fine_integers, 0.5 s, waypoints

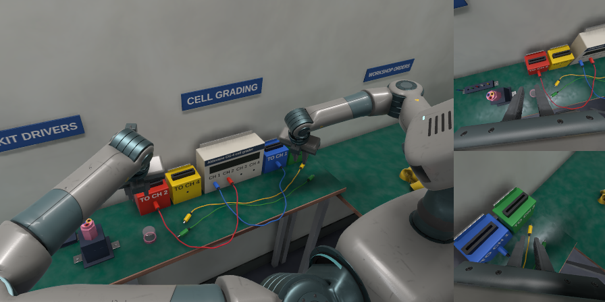R 606 -235 79, 25 -40 -88, -85 -53 0, 23. L 557 374 210, 47 -5 -88, -10 -99 0, 29. Camera -83 455 820, 70 -38 -61, -46 -89 3
60610,-23459,7907,24812,-13689,6226,2334,55680,37398,21034,30196,-1530,7499,2861

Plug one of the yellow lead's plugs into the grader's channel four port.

63030,-27514,1679,24696,-13853,6333,2334,55706,37410,20999,30196,-1521,7491,2861
